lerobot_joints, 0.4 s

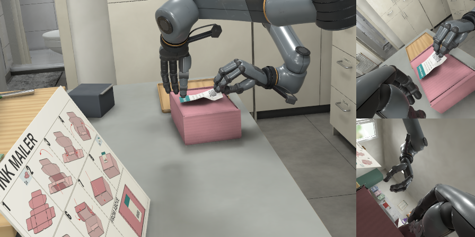R joints 34 43 -98 115 105 86 -81, 436 -27 888, 90 11 -42, 37 30 88, 0, tips 17 42 122, 24 51 124, 6 50 124, -12 44 119. L joints 45 57 -52 104 91 -58 -38, 542 118 940, 0 1 -100, -14 99 1, 20, tips 17 -28 123, 25 -65 125, 6 -65 125, -14 -65 121. Torso joints 728. Base. Camera 556 1355 1321, 0 -94 -35, -100 3 -7
{"right_j1.pos": 34.2, "right_j2.pos": 42.6, "right_j3.pos": -98.4, "right_j4.pos": 115.4, "right_j5.pos": 104.6, "right_j6.pos": 85.9, "right_j7.pos": -81.1, "right_grip.pos": 0, "right_thumb_x.pos": 16.9, "right_thumb_y.pos": 42.0, "right_thumb_z.pos": 122.0, "right_index_x.pos": 23.9, "right_index_y.pos": 51.2, "right_index_z.pos": 124.1, "right_middle_x.pos": 5.6, "right_middle_y.pos": 50.4, "right_middle_z.pos": 123.5, "right_ring_x.pos": -12.3, "right_ring_y.pos": 43.8, "right_ring_z.pos": 118.7, "left_j1.pos": 44.7, "left_j2.pos": 57.5, "left_j3.pos": -52.4, "left_j4.pos": 104.4, "left_j5.pos": 91.0, "left_j6.pos": -58.0, "left_j7.pos": -37.6, "left_grip.pos": 21, "left_thumb_x.pos": 16.7, "left_thumb_y.pos": -28.5, "left_thumb_z.pos": 123.3, "left_index_x.pos": 25.2, "left_index_y.pos": -65.2, "left_index_z.pos": 124.6, "left_middle_x.pos": 5.6, "left_middle_y.pos": -65.4, "left_middle_z.pos": 124.8, "left_ring_x.pos": -14.2, "left_ring_y.pos": -65.4, "left_ring_z.pos": 120.8, "t1.pos": 728.1, "forward.pos": 0.0, "left.pos": 0.0, "turn_left.pos": 0.0}

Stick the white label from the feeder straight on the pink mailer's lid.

{"right_j1.pos": 36.2, "right_j2.pos": 44.8, "right_j3.pos": -100.6, "right_j4.pos": 116.4, "right_j5.pos": 104.1, "right_j6.pos": 83.8, "right_j7.pos": -78.3, "right_grip.pos": 0, "right_thumb_x.pos": 22.8, "right_thumb_y.pos": 66.4, "right_thumb_z.pos": 110.1, "right_index_x.pos": 21.9, "right_index_y.pos": 32.2, "right_index_z.pos": 114.1, "right_middle_x.pos": 5.6, "right_middle_y.pos": 43.4, "right_middle_z.pos": 120.0, "right_ring_x.pos": -12.5, "right_ring_y.pos": 43.6, "right_ring_z.pos": 118.6, "left_j1.pos": 44.7, "left_j2.pos": 57.5, "left_j3.pos": -52.4, "left_j4.pos": 104.5, "left_j5.pos": 91.0, "left_j6.pos": -58.0, "left_j7.pos": -37.6, "left_grip.pos": 21, "left_thumb_x.pos": 16.9, "left_thumb_y.pos": -28.2, "left_thumb_z.pos": 123.1, "left_index_x.pos": 25.1, "left_index_y.pos": -65.1, "left_index_z.pos": 124.8, "left_middle_x.pos": 5.6, "left_middle_y.pos": -65.4, "left_middle_z.pos": 125.1, "left_ring_x.pos": -14.5, "left_ring_y.pos": -65.3, "left_ring_z.pos": 120.9, "t1.pos": 727.8, "forward.pos": 0.0, "left.pos": 0.0, "turn_left.pos": 0.0}
